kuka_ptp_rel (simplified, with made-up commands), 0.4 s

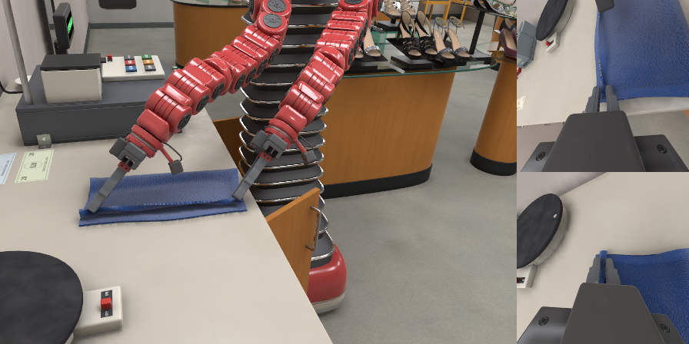R joints 5 19 20 8 -4 -18 72, 641 -674 28, 32 -68 -66, -88 4 -47, 9. L joints -44 24 3 2 33 -12 -84, 664 -393 27, 38 -68 -63, -85 2 -53, 10. Torso joints 727. Camera 1395 -595 501, -83 28 -49, 29 96 4

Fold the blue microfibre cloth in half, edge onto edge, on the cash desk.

R: PTP_REL {A1 0.02, A2 0.07, A3 -0.01, A4 -0.10, A5 -0.07, A6 0.08, A7 -0.07}
R: GRIP(25.7)
L: PTP_REL {A1 -0.34, A2 -0.17, A3 0.22, A4 0.26, A5 -0.14, A6 -0.18, A7 0.36}
L: GRIP(26.1)
